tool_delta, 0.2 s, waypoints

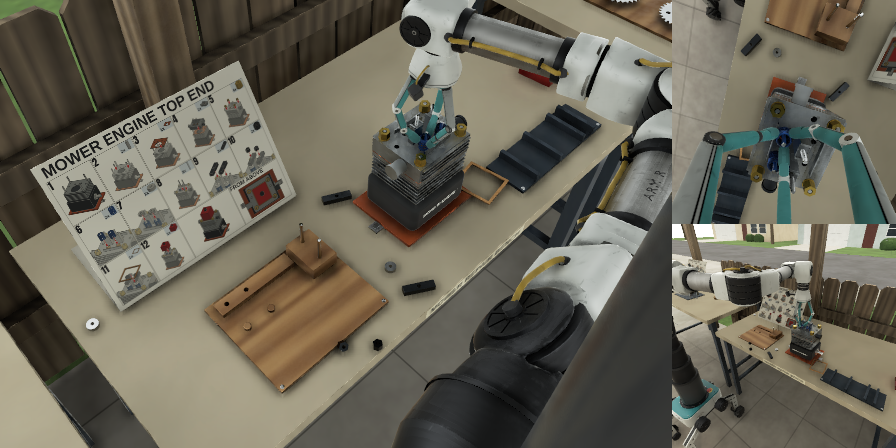R 161 810 838, 1 100 2, -52 -1 85, 17, tips 0 -14 199, 12 8 199, -14 8 199. Base. Camera 1024, 0 79 62, 100 0 0

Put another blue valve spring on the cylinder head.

R500500500500500500501t500499500i501501500m499501500 B500500500
